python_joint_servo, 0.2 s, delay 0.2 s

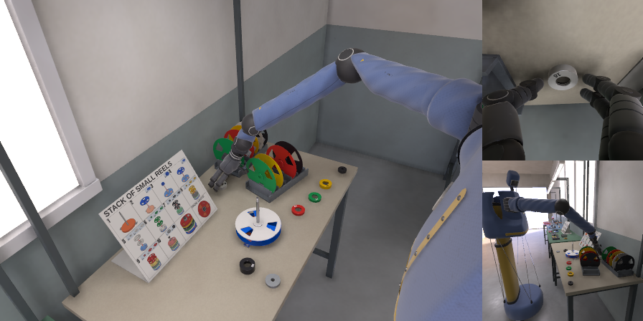R joints 88 42 -124 76 -30 -5 37, 985 -384 28, 45 11 -89, -3 99 11, 70, tips 0 -46 177, 15 46 178, -15 46 178. Torso joints 840. Base. Camera 208 611 1040, 45 -68 -58, -85 -52 -4
arm.servo_j([1.534, 0.730, -2.157, 1.335, -0.529, -0.096, 0.647])
arm.gripper.move(0.070)
arm.move_thumb(0.000, -0.046, 0.177)
arm.move_index(0.015, 0.046, 0.178)
arm.move_middle(-0.015, 0.046, 0.178)
torso.move(0.840)
base.move(0.000, 0.000, 0.000)

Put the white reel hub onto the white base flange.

arm.servo_j([1.528, 0.735, -2.144, 1.334, -0.534, -0.091, 0.642])
arm.gripper.move(0.044)
arm.move_thumb(0.000, -0.033, 0.177)
arm.move_index(0.015, 0.032, 0.178)
arm.move_middle(-0.015, 0.032, 0.178)
torso.move(0.838)
